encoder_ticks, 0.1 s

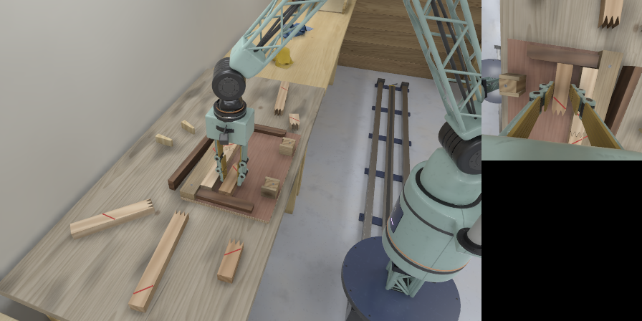R joints -19 31 109 0 40 -70, 697 232 50, 0 -1 -100, 100 0 0, 44. Torso joints 10. Base. Camera 412 946 786, 25 -71 -66, -94 -34 0
1828,2400,3293,2044,2502,1249,44,10,0,0,2048

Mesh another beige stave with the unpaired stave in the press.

1828,2390,3284,2044,2521,1249,44,10,0,0,2048
